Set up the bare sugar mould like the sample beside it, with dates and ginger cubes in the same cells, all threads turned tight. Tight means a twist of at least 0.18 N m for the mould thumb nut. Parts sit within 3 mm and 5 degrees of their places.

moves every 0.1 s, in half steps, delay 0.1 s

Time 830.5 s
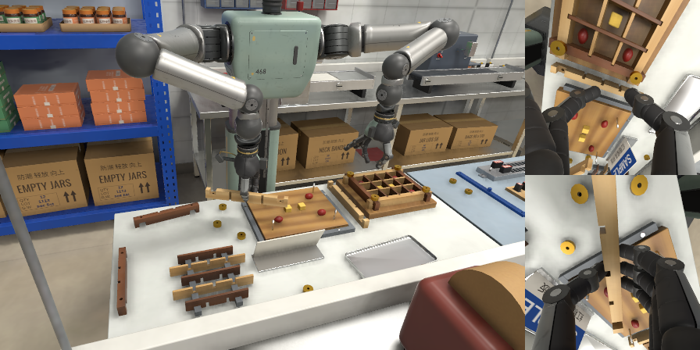C531 R497654477500600508510492599012t500485644i523514646m500514646r477514646e430550459 L601638506502600498555497416028t500524645i523399631m500478647r477397629e651543554

R578494574500458500500
R576494572500460500500e622496495
R575496570501466498500
R572498567501476498500
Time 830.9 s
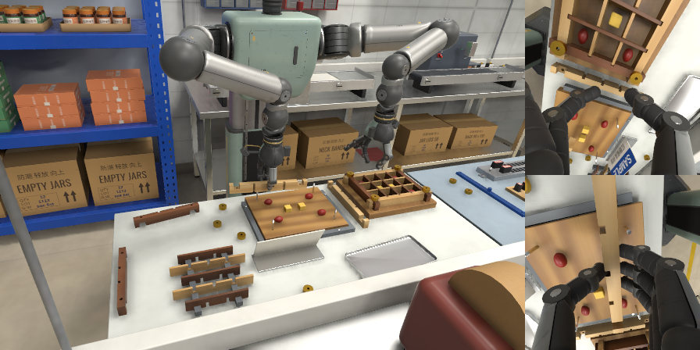C531 R514653493497600507478492597012t500485644i523514646m500514646r477514646e456550456 L601638506502600498555498416028t500524645i523399631m500478647r477397629e650543554

R564504561500486500500
R551512549
R530520530
R511522513
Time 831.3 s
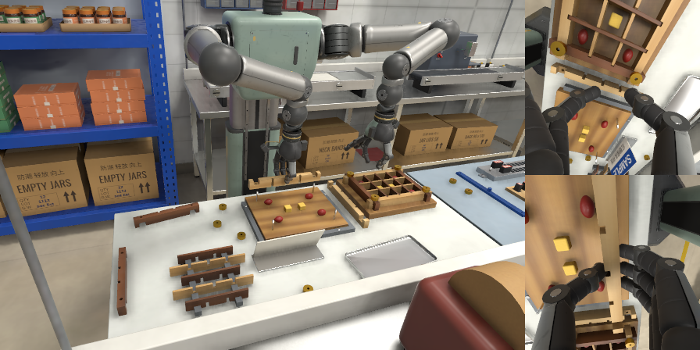C531 R528655505496600507470492595012t500485644i523514646m500514646r477514646e477552458 L601638507502600498555497416028t500524645i523399631m500478647r477397629e650543554

R501514506
R498504503501500498500
R497498500
hold
